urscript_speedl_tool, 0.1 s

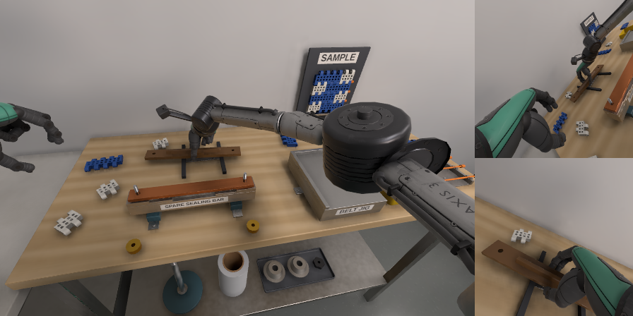R -127 424 553, -21 98 -3, -8 1 100, 34, tips 15 22 124, 24 71 125, 6 71 125, -10 40 60, -21 39 54. L -360 253 321, 11 94 33, -30 35 -89, 50, tips 15 -14 124, 24 -79 125, 6 -80 126, -10 -40 66, -21 -39 59. Base. Head -12 31. Camera 1300, 2 63 78, 100 -3 0

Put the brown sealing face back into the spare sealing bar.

speedl(in_tool([0.014, 0.005, -0.055, 0.00, 0.00, 0.00]), a=5) # right
rq_move(204) # right
set_thumb([0.000, 0.000, 0.000]) # right
set_index([0.000, 0.000, 0.000]) # right
set_middle([0.000, 0.000, 0.000]) # right
set_ring([0.000, 0.000, 0.000]) # right
set_little([0.000, 0.000, 0.000]) # right
speedl(in_tool([0.000, 0.000, 0.000, 0.00, 0.00, 0.00]), a=5) # left
rq_move(122) # left
set_thumb([0.000, 0.000, 0.000]) # left
set_index([0.000, 0.000, 0.000]) # left
set_middle([0.000, 0.000, 0.000]) # left
set_ring([0.000, 0.000, 0.000]) # left
set_little([0.000, 0.000, 0.000]) # left
set_base([0.000, 0.000, 0.00])
set_head([0.00, 0.00])
